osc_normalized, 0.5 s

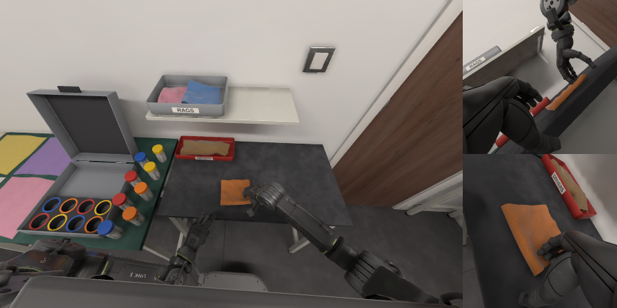R 426 -60 20, -11 -7 -99, 83 55 -13, 60, tips 13 3 104, 18 75 105, 3 76 105, -11 76 102, -23 77 91. L 325 99 23, 69 -28 -67, -62 25 -74, 59, tips 13 -3 104, 18 -76 105, 3 -75 105, -10 -76 102, -23 -77 91. Base. Camera 128 5 709, 63 4 -78, 6 -100 0

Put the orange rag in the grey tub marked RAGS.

[-0.153, 0.014, -0.001, 0.006, -0.001, -0.129, -0.50, 0.000, 0.000, 0.000, 0.000, 0.000, 0.000, 0.000, 0.000, 0.000, 0.000, 0.000, 0.000, 0.000, 0.000, 0.000, 0.000, 0.000, 0.000, 0.000, 0.000, 0.000, -0.48, 0.000, 0.000, 0.000, 0.000, 0.000, 0.000, 0.000, 0.000, 0.000, 0.000, 0.000, 0.000, 0.000, 0.000, 0.000, 0.000, 0.000, 0.000]
